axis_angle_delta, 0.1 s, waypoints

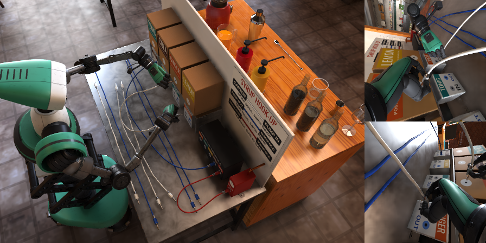R 636 -55 853, 66 1 -75, 1 100 3, 3, tips 16 34 107, 18 58 107, 7 46 62, -10 43 55, -22 42 50. L 636 78 985, 59 -5 -80, 3 100 -4, 3, tips 18 -34 107, 18 -58 108, 6 -46 62, -10 -43 55, -22 -42 50. Base. Camera 290 -920 2192, 22 51 -83, 91 -40 0

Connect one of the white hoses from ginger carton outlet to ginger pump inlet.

right position: 1.2 0.1 0.1; gripper: 0.0; thumb: 0.1 1.0 -0.5; index: 0.2 -1.1 -0.7; middle: 0.0 0.0 0.0; ring: 0.0 0.0 0.0; little: 0.0 0.0 0.0
left position: 1.1 0.1 0.1; rotation: -0.48 -0.80 0.37 0.4; gripper: 0.0; thumb: 0.1 -1.1 -0.6; index: 0.2 1.1 -0.7; middle: 0.0 0.0 0.0; ring: 0.0 0.0 0.1; little: 0.1 -0.1 0.0
base: 0.0 0.0 0.0
